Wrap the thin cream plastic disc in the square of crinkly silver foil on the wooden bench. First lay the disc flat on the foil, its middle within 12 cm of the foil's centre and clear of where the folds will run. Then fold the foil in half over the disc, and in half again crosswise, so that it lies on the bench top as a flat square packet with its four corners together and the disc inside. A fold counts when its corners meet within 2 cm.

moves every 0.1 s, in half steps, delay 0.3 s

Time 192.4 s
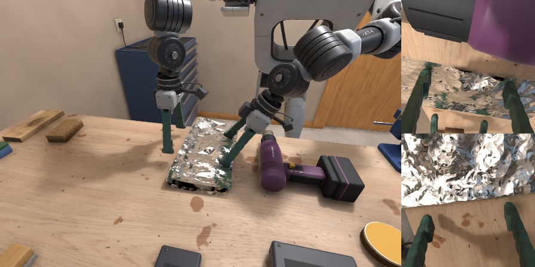C534 R479588373500600499480499402122e460476434 L517595365450586510480500402124e622516386

R515524495502502499500 L500498500
R497522503 L500478500
R489514502500500500500 L498454501498500501497
R489510502 L502442511495502504500
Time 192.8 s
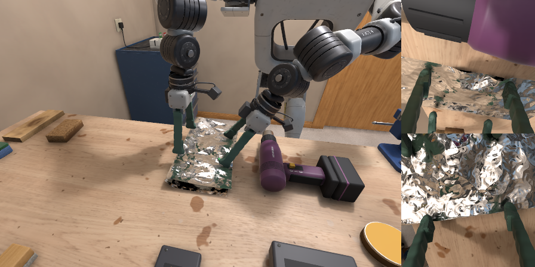C534 R487589371500600500477500403122e463475431 L517595365450586510480500402124e622516386

R491510502 L505444525490504506490
R494510502 L504460536485504510500
R494510502 L504478547482504513500
R493512501 L506488553478504514493
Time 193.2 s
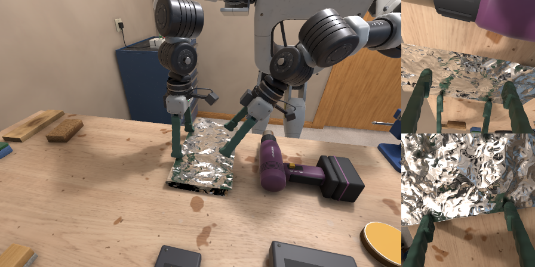C534 R485592371500600500477500403122e463478431 L517585367448585508479497402118e625515383

R494512500 L505488561473506518500
R497512500 L506486569472506519492
L509484572472506519500
L509482572472508519493
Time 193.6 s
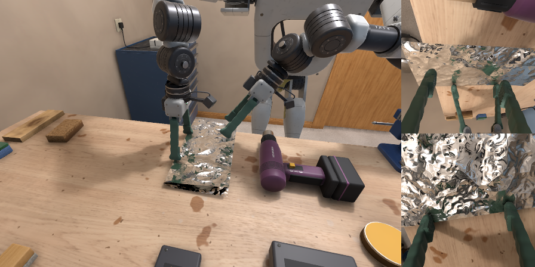C534 R483595372500600500477500403122e462479431 L518580377440580497477479405107e637523380

L508484570470508520500
L506486569472506519492
L507488563473506518500
L504490557475506517492
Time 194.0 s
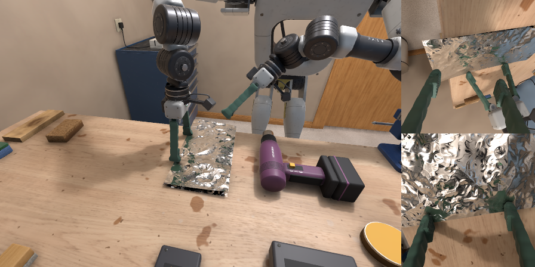C534 R483596372500600500477500403122e462480431 L520576392429569484477456413093e646533381

L501496544476506515500
L497502534478506514500
L498508525479506513494e480458483
L497512521479506513500e466452485
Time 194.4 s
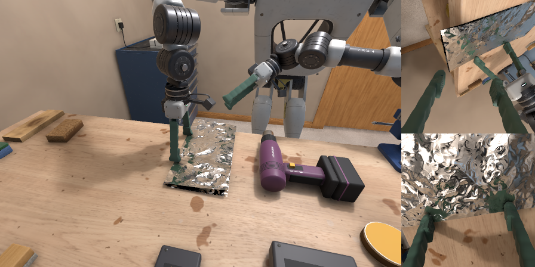C534 R483596372500600500477500403122e462480431 L522574406421555474481437425078e651538382

L495518515478506511500e455456494
L494522511478506511493
L490528506476506512500e448492519
L487536503472506514493e456524532
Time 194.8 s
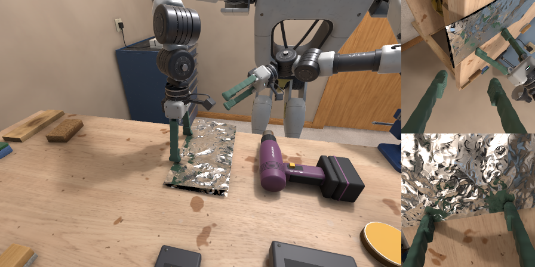C534 R483596372500600500477500403122e462480431 L521576410416545470483426435072e647530379

L486542502468508515500e468548543
R500500500 L486542502468508515494e482562547
L486542502469508513500e495568546
L489538502474506512500e504564544
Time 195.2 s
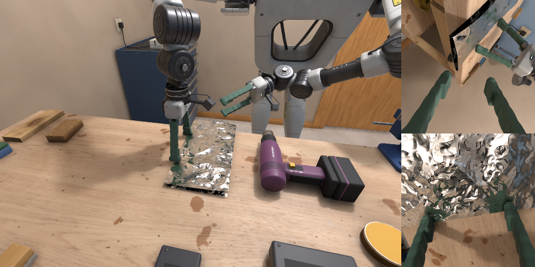C534 R483596372500600500477500403122e462480431 L519584412410530468487412454059e637529382

L494522500482504507500e504540529
L498508501
hold
L500500500
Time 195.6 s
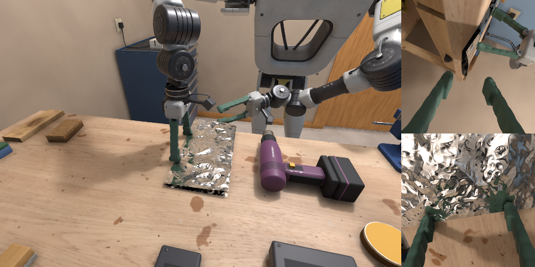C534 R483596372500600500477500403122e462480431 L516592413406515468494404474053e636542392

hold
hold
hold
hold
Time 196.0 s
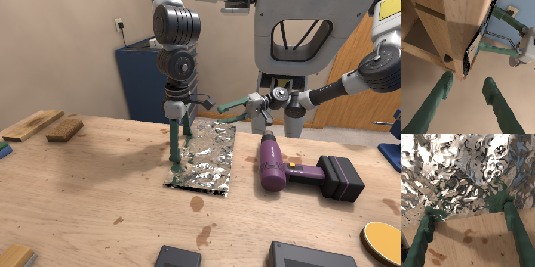C534 R483596372500600500477500403122e462480431 L516592413406514468494403475053e636543393

L500498500
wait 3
L488504486500498500497e508512506
L478508471500496500494e512522511
L473510465502494499500e513524512
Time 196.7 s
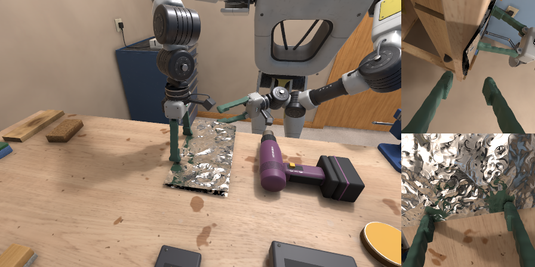C534 R483596372500600500477500403122e462480431 L516592413406514468494403475053e636543393

L473510465502496499496e510524515
L473508465499496498500e510524518
L477508470499496498500e506522519
L486506483e502514511
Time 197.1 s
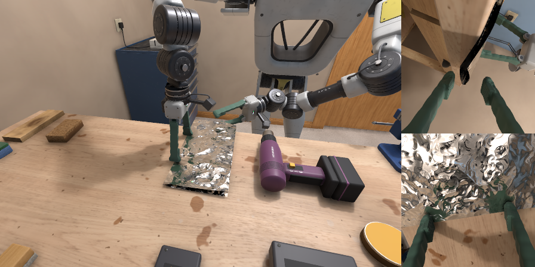C534 R483596372500600500477500403122e462480431 L511594407407515465494403474045e638547395

hold
hold
L502500499500500500460
L502500499500500500460
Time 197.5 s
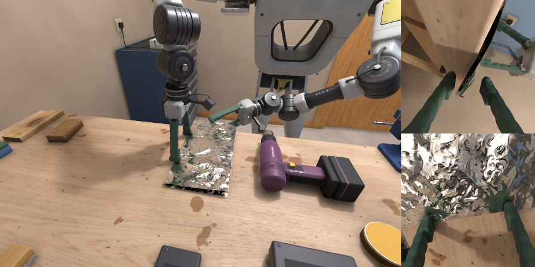C534 R483596372500600500477500403122e462480431 L507595402408515463494403475044e639551398

L500500500500500500460
L500500500500500500460
hold
L500500500
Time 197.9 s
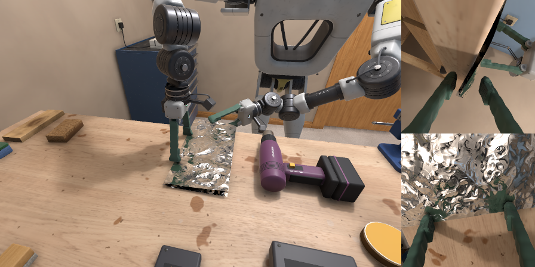C534 R483596372500600500477500403122e462480431 L508595402408515463494403475041e639551398

hold
hold
hold
hold
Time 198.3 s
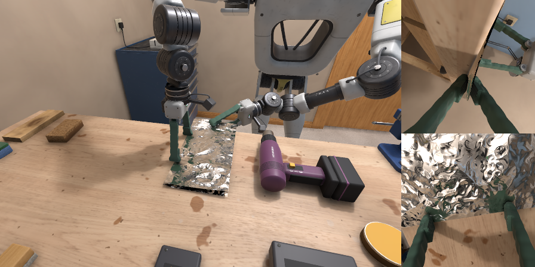C534 R483596372500600500477500403122e462480431 L508595402408515463494403475001e639551398

R500476500
R501454502500502500500e497470508
R504446502501508502500e503464500
R511456506505516503500 L501500504
R514472507510524505500 L504498520e508514512
R516488510511532506495 L509496538e514530522
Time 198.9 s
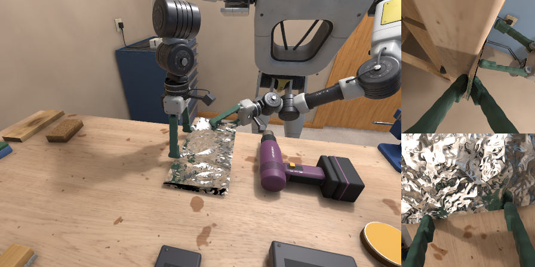C534 R483591372500600500476500403122e462477432 L507595402408515463494403475001e639551398

R519496510512534508500 L512494548498500501500e516538531
R519498510512534508492 L512492551496500501500e513536536
R519498510511532506500 L512494553e506530534
R519498510511532506497 L510494552498500501500e505528533
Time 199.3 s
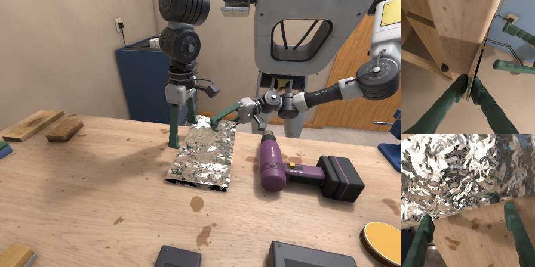C534 R486585373497600505460504408122e465473429 L508595406408515464494403475001e641554400

R518500511511534506500e527498474 L510494552498500501500e502526533
R519500510511534506497e532490473 L509494545497500503500e505524533
R519498510511532506500e532494475 L505496527e504516523
R520498511511532506500e529496478 L502498509
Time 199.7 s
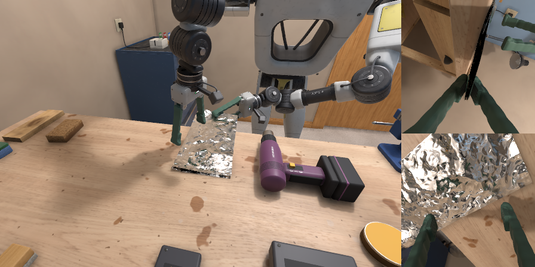C534 R489584375495599514441508420112e470474423 L511594416408514463494403477001e643561407

R519498510511534506500e530494477
R519500510511534506495e532492475
R519498510511532506500e529498478
R519498510511532506497e527500482
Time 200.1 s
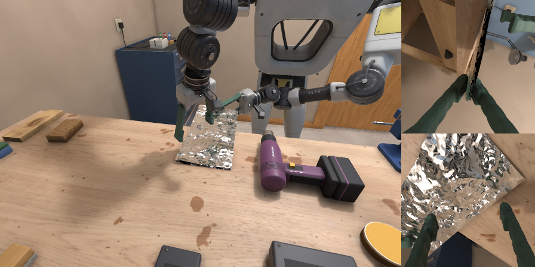C534 R494584378495597524420510440108e477473418 L512592423408513463495403478001e644564412

R519498510511532506500e527500482
R519498510511534506497e527496482
R519498510511534506500e523502483
R519498510511532506497e519506489
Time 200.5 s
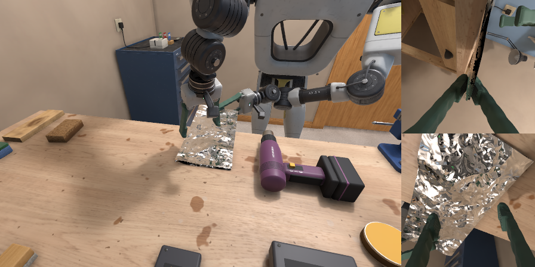C534 R498583380497594533408510463100e483472414 L512592423408513463495403478001e644564412

R520498511511532506500e516508488
R519498510511534506497e515506490
R520502511511534506500e511512491
R519506510511532506500e512512492 L500500500
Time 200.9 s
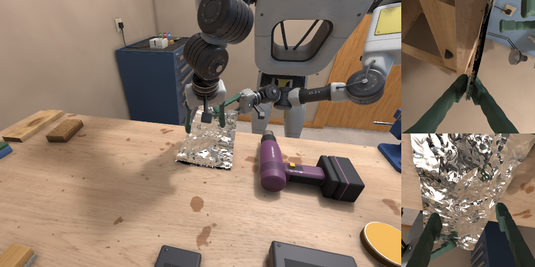C534 R503583382502591541401507488095e488472411 L512592423408513463495403478001e644564412

R517518507510526505500
R512528505507520505500
R507520502
R501508502
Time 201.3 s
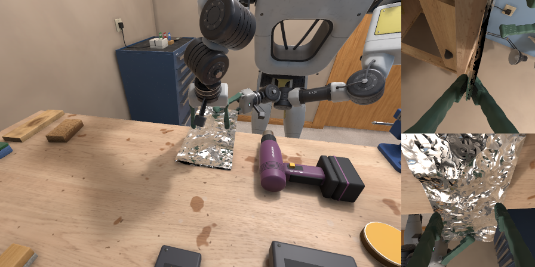C534 R507583384508588547401502513092e490474409 L512592423408513463495403478001e644564412

hold
hold
hold
R499512498
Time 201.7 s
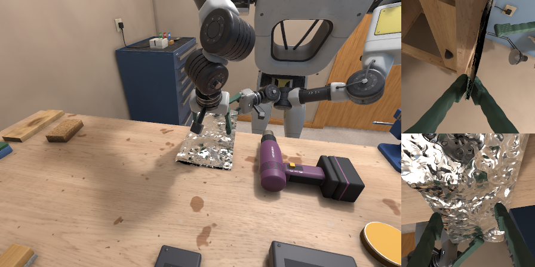C534 R509587385511587549402499522092e492478408 L512593423408513463495403478001e644564412

R500526500 L500498500502500499500
R500532500 L499486496513500497500
R500530500 L498470491526500493500
R500518500 L497460487535500491500
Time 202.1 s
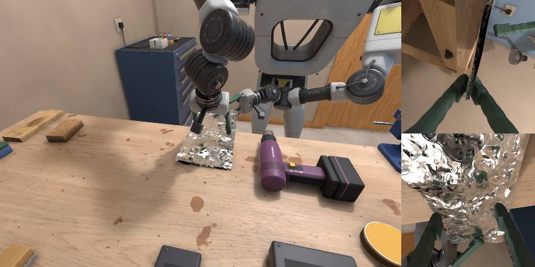C534 R508588385511587548402500522092e491479408 L512592423408513463495403478001e644564412

L497456484538500491500
R500502500500500500497 L496454483538502491500
R500502500500500500496 L494456481538502491500
R500502500500500500508 L495458475536500493500e518486474
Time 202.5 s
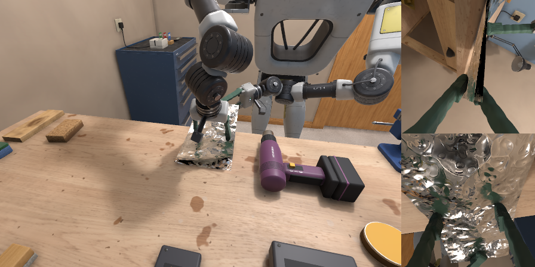C534 R509594385511587549402500522092e492483407 L512587422409523466491408462001e646562407

L495458473533500493500e511482472
L494460471533502493500e505478472
L492464470533502493500e496478477
L493468467532502491500e490484488
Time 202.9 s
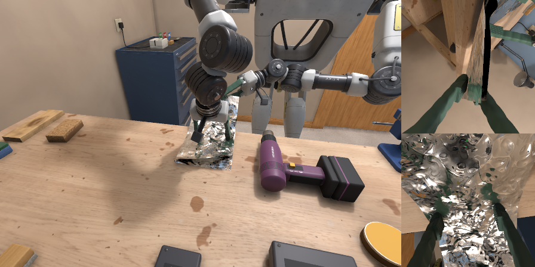C534 R509594385511587549402500522088e492483407 L511578418411536474487422439001e650559401

L491470465532502491500e480490499
L491474462530502492500e476488497
L492476460528500492500e474472482
L489478457523500493500e475464477
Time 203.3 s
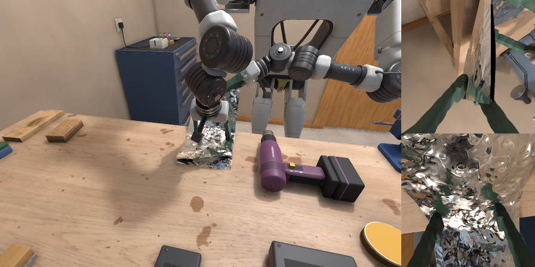C534 R509594385511587549402500522090e492483407 L509569411413546484483439422001e650554396

L489480454522500495500
L489484454522502495500
L491488453523500493500
L491492455526494493500
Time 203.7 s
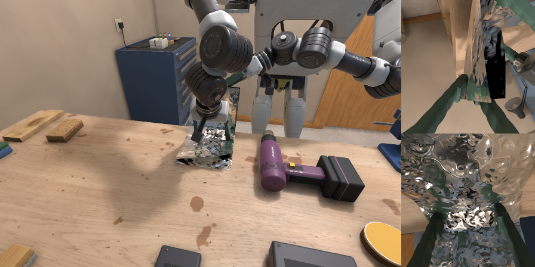C534 R509594385511587549402500522090e492483407 L507563402415552494480457412001e645549393

L491494462527488495500
L493496467527484495500
L492496472527484495500
L496498483519490497500
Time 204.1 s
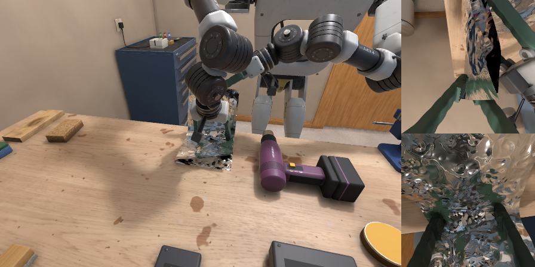C534 R509594385511587549402500522090e492483407 L505561392417556503480475405001e640543391

hold
R500502500
hold
hold
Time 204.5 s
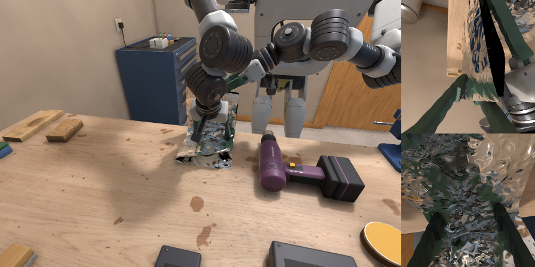C534 R509594385511587549402500522090e492483407 L504560386419558505489494401001e636541391

L499500498
hold
hold
hold
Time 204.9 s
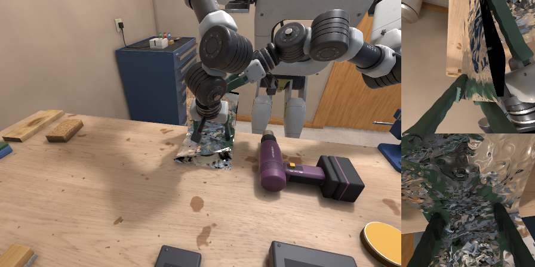C534 R509594385511587549402500522090e492483407 L504560386419558505489494401001e636541391

hold
hold
hold
R497478487
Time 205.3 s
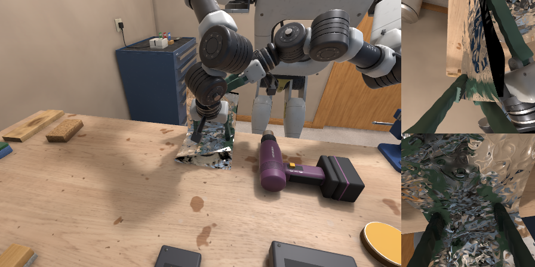C534 R509594385511587549402500522090e492483407 L504560386419558505489494401001e636541391

R492456475
R480440467497500500500
R460442471494500502500e506454500
R429452479490500503500e479452518
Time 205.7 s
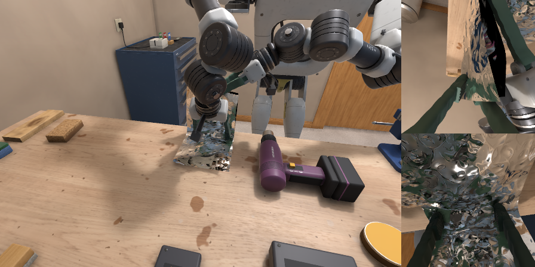C534 R508591383511587549402500522090e493482407 L504560386419558505489494401001e636541391

R404468493484500503500e445460534
R392476498483500504500e433466545 Le502498499
R398478495483500504500e440468541
R439496503491500502500 Le508494482
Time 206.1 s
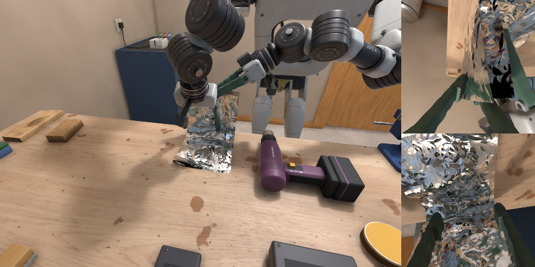C534 R499580378510589545402500522090e493473407 L504560386419558505489494401001e636541391

R479488494 Le517464467
R500500500 Le518458463
Le517458464
Le515454466
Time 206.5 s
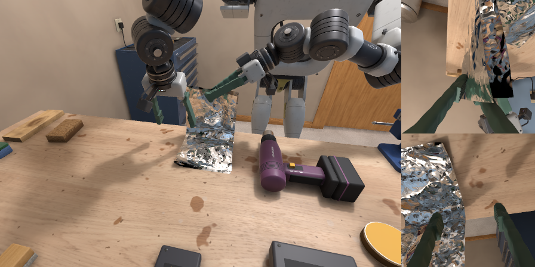C534 R480576377508594534402501522090e482468416 L504560386419558505489493401001e637540389

R498500501 Le514452470
Le511452472
Le509450474
Le508450475
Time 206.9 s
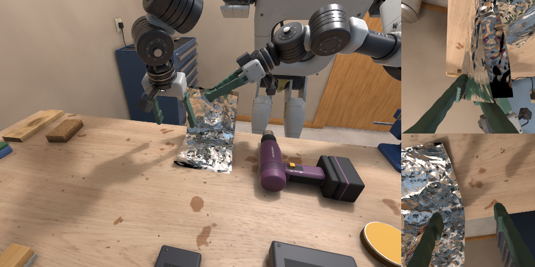C534 R480576378508594535402500522090e482468416 L504560386419558505489494401001e640530382

Le505446478
R481496503496500501500 L499502493504498499500e500456484
R443488507484500503500 L495506475515494495500e492476497
R423484518475500505500 L491512462522490495500e483494504
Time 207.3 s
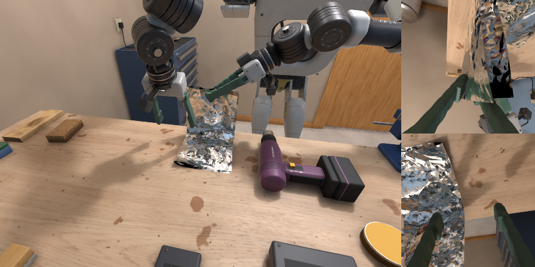C534 R480576378508593535402500522090e481467416 L504560386419558505489494401001e642520376

R435488532471500506500 L487514461523488493500
R460494542468500506500 L490514461522486492500
R481498548467500507500 L492516460521482490500
R498500549467500507500 L492520457519482489500
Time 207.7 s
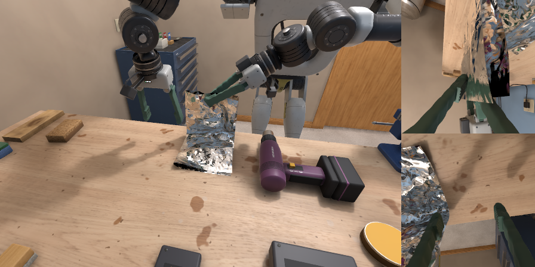C534 R470574380505597525402500522090e471463425 L503562381420559507494503400001e640514375

R516504547466500506500e431526625 L492528460516484488500
R534506537464500507500e440548615 L491530462513488491500
R554508517468500506500e462554572 L491532465512494495500
R574508497474500507500e483546523 L494532468510498497500
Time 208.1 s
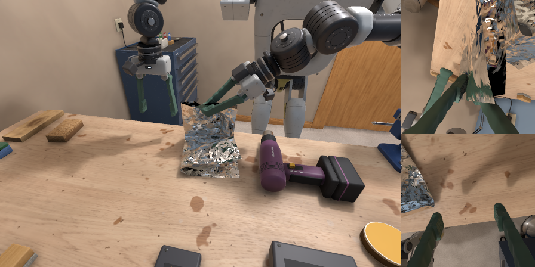C534 R465574391499600498402500522090e453461452 L501566371424564508507521402001e634513377

R585510485480500504500e497534487 L496534471
R587510481481500503500 L498532476
R585508479481500503500 L497520487
R584510481481498503500 L499508496
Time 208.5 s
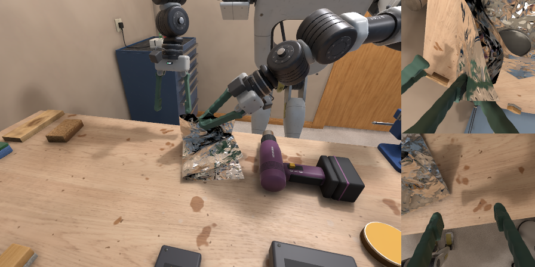C534 R478575393494597476403499522090e444471467 L499573364426566511512529405001e627512381

R584510481481498503500
R581512481481500503500e540500421
R562522481486500502500 L499500498
R539530485491500502500
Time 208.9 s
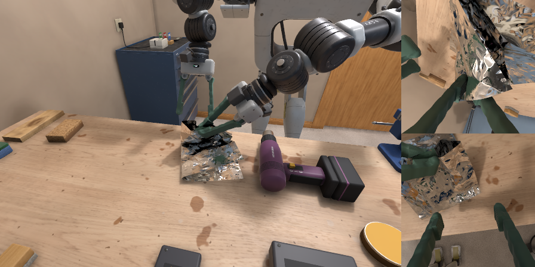C534 R494577389491593464403500522090e447474457 L499576362426566511512528405001e624512383

R519522491
R506508498
hold
R498500501
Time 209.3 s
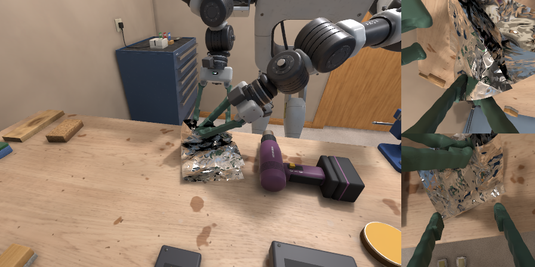C534 R508582385489588454403500522090e455476442 L499576362426566510512528405001e624512383

hold
hold
R476498502505508493497
R451496508511518485492
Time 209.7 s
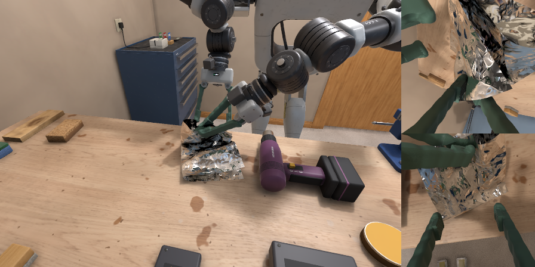C534 R508582385489588454403500522090e455476440 L499576362426566510512528405001e624512383

R435494511514524483500
R431494512516526481487
R431494509516526481500 L501492502
R431492509517526483496e478492551 L503484500
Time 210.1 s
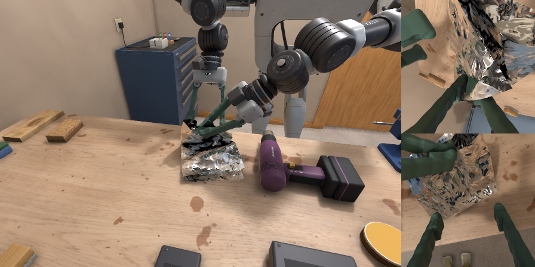C534 R501582386492591460405505531087e452476447 L499576362426566510512528405001e624512383

R431492512517526483500e484490543 L503480500
R431494512516526481495 L501480502
R431494512516526481500 L501482502
R433492508517526483496 L500482500
